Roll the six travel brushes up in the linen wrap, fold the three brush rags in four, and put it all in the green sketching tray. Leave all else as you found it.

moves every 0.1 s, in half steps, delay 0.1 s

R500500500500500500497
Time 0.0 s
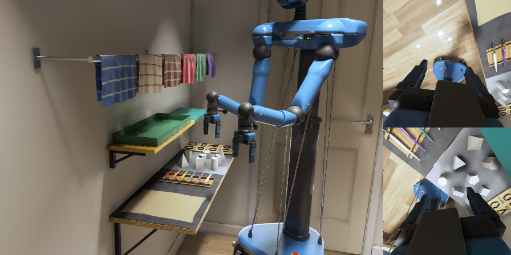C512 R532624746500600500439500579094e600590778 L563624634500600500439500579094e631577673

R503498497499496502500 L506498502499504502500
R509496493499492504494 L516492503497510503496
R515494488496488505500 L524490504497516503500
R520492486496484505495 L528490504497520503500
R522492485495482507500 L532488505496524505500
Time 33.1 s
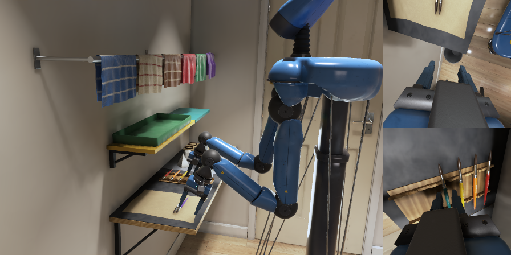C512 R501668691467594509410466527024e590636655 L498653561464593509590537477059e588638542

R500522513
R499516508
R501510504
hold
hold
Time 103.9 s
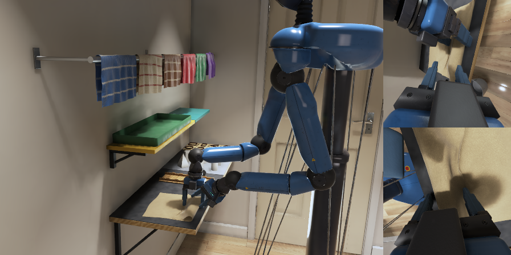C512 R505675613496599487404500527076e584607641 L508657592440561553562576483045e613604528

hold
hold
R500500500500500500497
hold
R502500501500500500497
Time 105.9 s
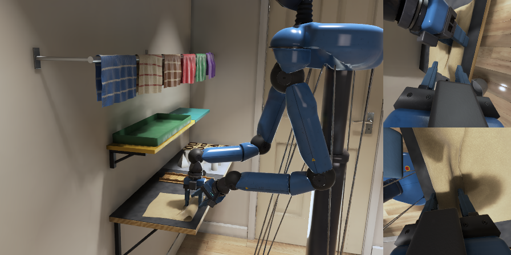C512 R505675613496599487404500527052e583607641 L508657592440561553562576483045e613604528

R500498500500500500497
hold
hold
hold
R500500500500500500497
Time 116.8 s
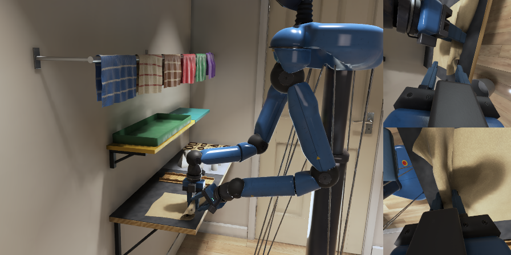C512 R504675610500600498404500527025e579605637 L507659587435554553555582485045e617603531

hold
hold
hold
hold
hold
R500496500 L500494500
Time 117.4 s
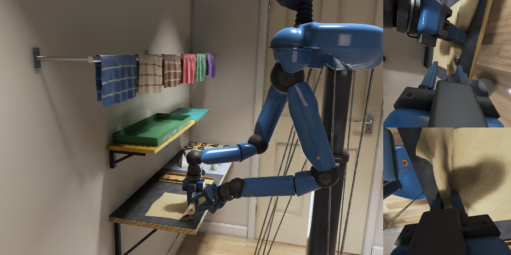C512 R504675610499600498404500527025e579605637 L507659587435554553555582485045e617603531

R500486500e500484500 L500484500e501484503
R500480500e500474500 L500478500e499476502
R500484500e500480500 L500484500e499480502
hold
hold
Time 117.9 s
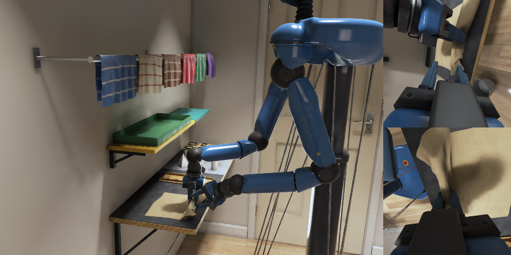C512 R504671610499600498404500527018e579602637 L507655587435554553555582485045e617599531

hold
hold
hold
hold
hold
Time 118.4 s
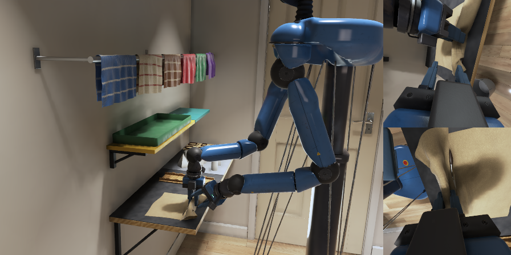C512 R504671610500600498404500527018e579602637 L507655587435554553555582485045e617599531

R500500500
hold
hold
hold
hold
hold
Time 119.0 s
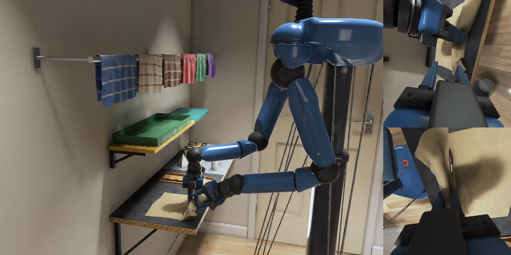C512 R504671610500600498404500527018e579602637 L507655587435554553555582485045e617599531

hold
hold
R500500500500500500508
hold
hold
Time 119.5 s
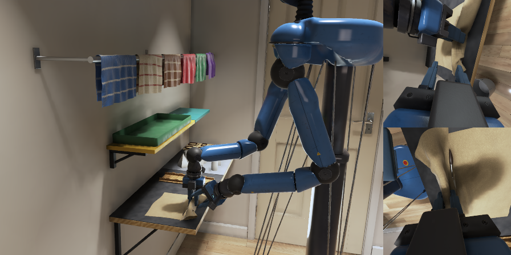C512 R504671610500600498404500527018e579602637 L507655587435554553555582485045e617599531

hold
R500498500500500500508
hold
R500500500500500500508
hold
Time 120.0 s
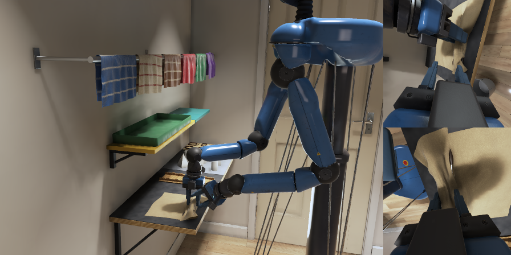C512 R504671610500600498404500527034e579602637 L507655587435554553555582485045e617599531

R500500500500500500508
hold
R500498500
R502488501
R502478501500500500505
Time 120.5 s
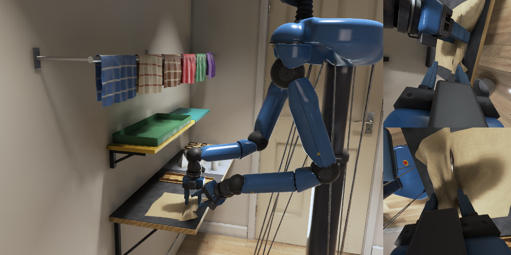C512 R504671610500600498404500527050e579602637 L507655587435554553555582485045e617599531

R500468500
R500462500
R501466509501500503500
R500472517504500508500
R502474530505500515500
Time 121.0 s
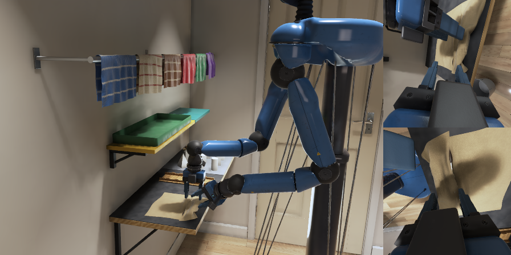C512 R504663611499600498404499527055e581602638 L507655587435554553555582485045e617599531

R504476544507500517500
R503478550508500520500
R502480547507500522500
R502484541507502517500
R501488532505502515500
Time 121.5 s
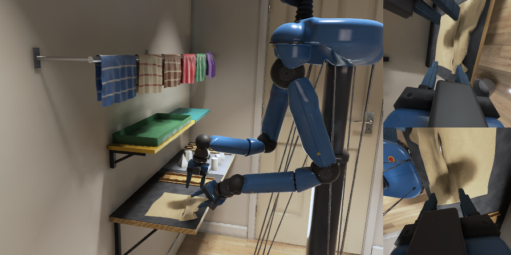C512 R505656622482598504405481526055e592605643 L507655587435554553555582485045e617599531

R500494517
hold
hold
R500500500
hold
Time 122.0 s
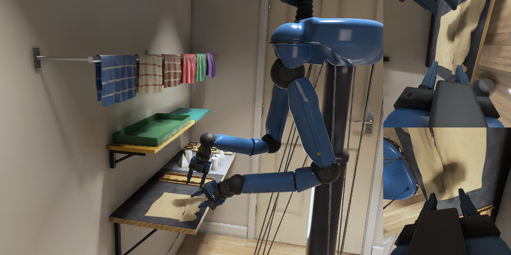C512 R505655627475597507407474526055e596606644 L507655587435554553555582485045e617599531

hold
hold
hold
hold
hold
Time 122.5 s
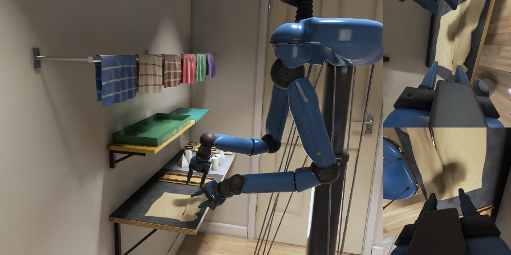C512 R505655627475597507407475526055e596606644 L507655587435554553555582485045e617599531

hold
hold
hold
hold
hold
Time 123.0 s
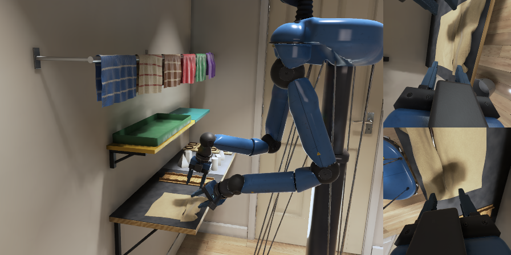C512 R505655627475597507407475526055e596606644 L507655587435554553555582485045e617599531

hold
hold
hold
hold
hold
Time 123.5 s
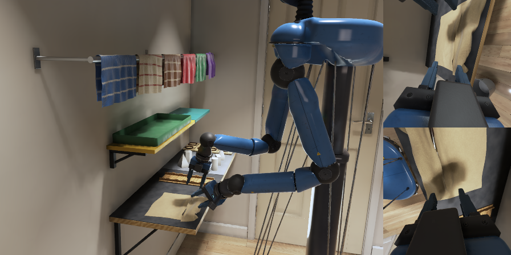C512 R505655627475597507407475526055e596606644 L507655587435554553555582485045e617599531

hold
hold
hold
hold
hold
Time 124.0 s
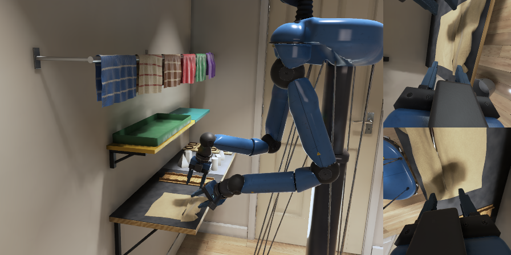C512 R505655627475597507407475526055e596606644 L507655587435554553555582485045e617599531

hold
hold
hold
hold
hold
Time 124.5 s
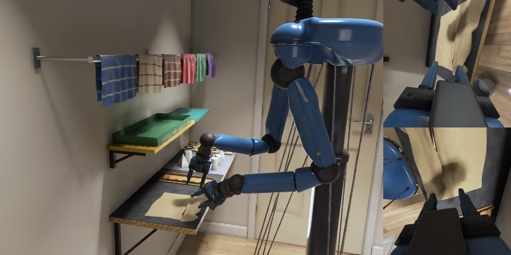C512 R505655627475597507407475526055e596606644 L507655587435554553555582485045e617599531

hold
hold
hold
R500500500500500500503 L499502504498500495505
R500502500499498497506 L496502505494498487510
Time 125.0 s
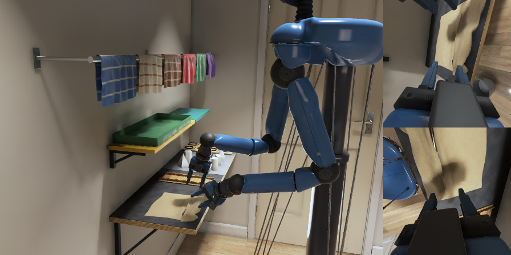C512 R505655627475597507407475526055e596606644 L507655587435554553555582485045e617599531

R501504498 L494502504493496485500
R501504498497500497510 L492504506492496482515
R501504498497500497500 L492504506490496480500
R500504500498500495503 L494504506488496479509
R502504501496500494500 L494504506487496476500
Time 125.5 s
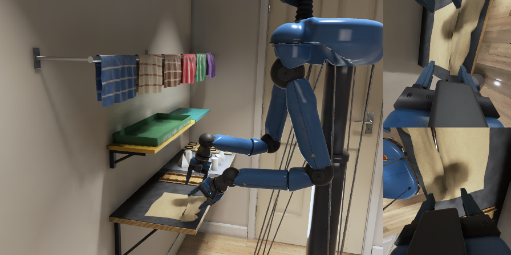C512 R505656626478597505406477526065e595606644 L505656588442567547568571481060e612601531

R503504499496500494504 L493502508487496476505
R503506499496498494500 L493502508487496476500
R501506498496498494503 L493504508489496477505
R501506498497500497500 L493504508489496477500
R503506499497500497503 L495502509489498477504
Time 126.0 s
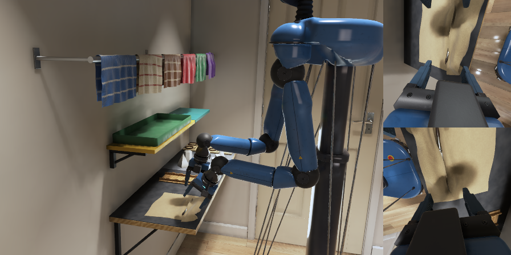C512 R506657626483599501405484526075e593606644 L503657590457583536582552477075e600605534

R503508497496500494500 L494504511487498476500
R501508496494500492504 L495506513487498476503
R501508496494500492500 L495508515487498476500
R504510495494500492503 L495512515486498474503
R504510495494500494500 L496514518486500474500
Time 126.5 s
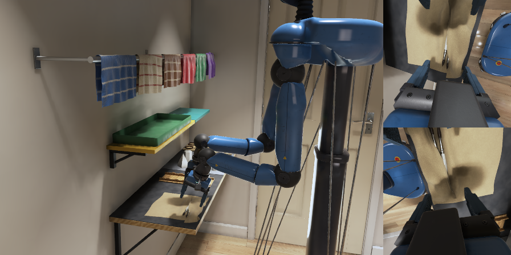C512 R506660625489599496404491527082e591605644 L502659593477594525592529475082e586607541

R504510495494500494504 L496514518485500476504
R504512495496500492500 L497512514487500478500
R504514495496500494503 L498514512490500481503
R503514497495500496500 L499516510493500485500
R503514499 L500516506495500490500
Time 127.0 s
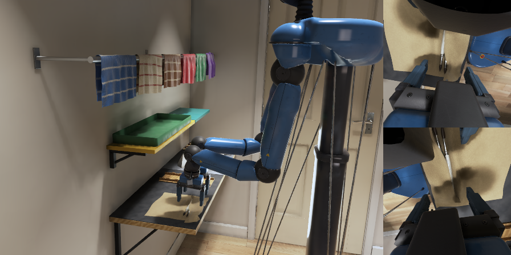C512 R507663624496600491404498527092e588605644 L500663597498599512596505473092e570606550

R501516498 L499516502
R501520498 L500520500
R500524500 L500522500
R500524500 L500524500
R500524500 L500524500
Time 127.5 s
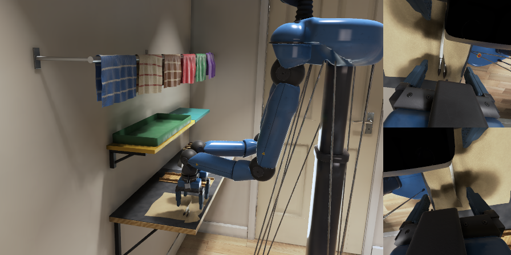C512 R507669624497599490404499527092e588605644 L500669598503599510596500473092e567605552

R500524500 L500524500
R500520500 L500520500
R500514500 L500514500
R500506500 L500506500
R500502500501500498500
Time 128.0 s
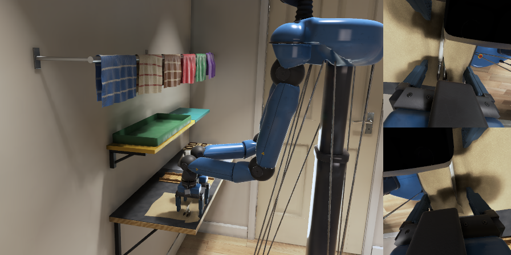C512 R507675624497599490404499527092e587604644 L500675598503599510596500473092e567605552

hold
hold
L500500500
hold
hold
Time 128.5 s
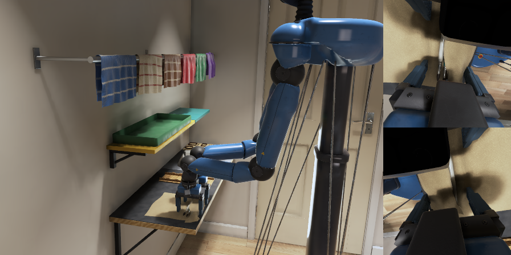C512 R507675624498600491404500527092e587604643 L500675598503599510596500473092e567605552

hold
hold
hold
hold
hold
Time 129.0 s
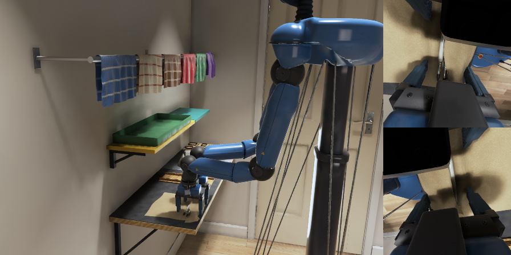C512 R507675624497600491404500527092e587604643 L500675598503599510596500473092e567605552

hold
hold
hold
hold
hold
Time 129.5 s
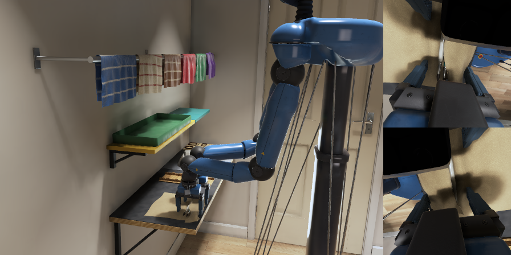C512 R507675624497600491404500527092e587604643 L500675598503599510596500473092e567605552

hold
hold
hold
hold
hold
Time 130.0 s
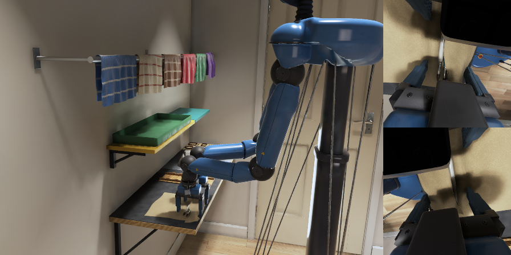C512 R507675624497600491404500527092e587604643 L500675598503599510596500473092e567605552

hold
hold
hold
hold
hold
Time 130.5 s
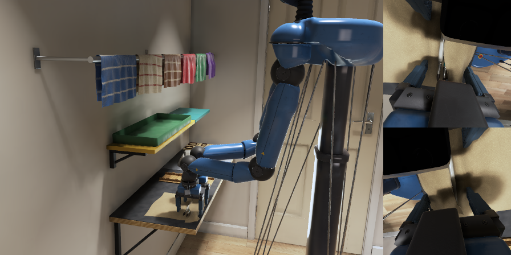C512 R507675624497600491404500527092e587604643 L500675598503599510596500473092e567605552

hold
hold
hold
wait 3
R502498501500500500495 L500500500500498500496
R500498500
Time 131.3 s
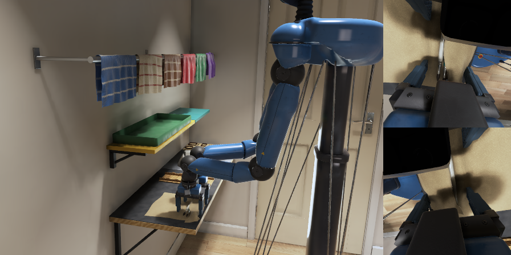C512 R507675624497600491404500527092e587604643 L500675598503599510596500473092e567605552

L500500500500500500500
R500500500
hold
hold
R500500500500500500497 L500498500500500500496
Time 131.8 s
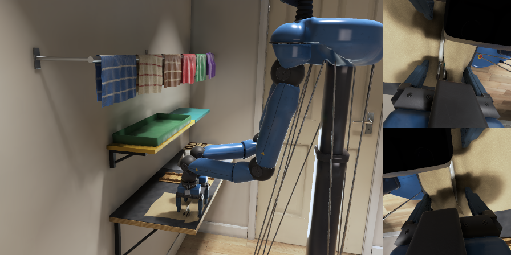C512 R507675624498600491404500527087e587604643 L500675598503599510596500473088e567605552

hold
hold
hold
R498498499499500502496 L499500502500500500497
R497498501
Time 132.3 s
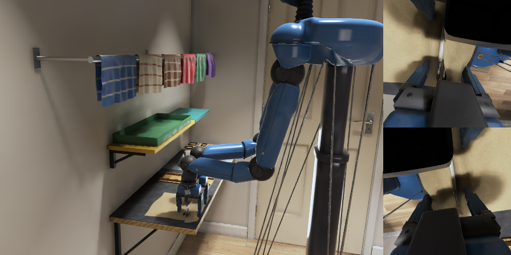C512 R507675624498600491404500527084e587604643 L500675598503599510596500473084e567605552

R499500502500500500496 L498500499500500500495
L498500499
R498500499500500500496 L497500501500500500496
hold
R497500501500500500496 L498500499500500500496
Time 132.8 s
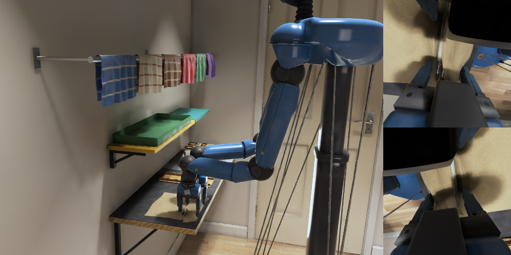C512 R507675624497600490404500527072e586604643 L500675599503599510596500473072e566605552

R497500501 L498500499
R497500501500500500496 L497500501500500500497
hold
R498498499498500499497 L499500502500500500495
hold
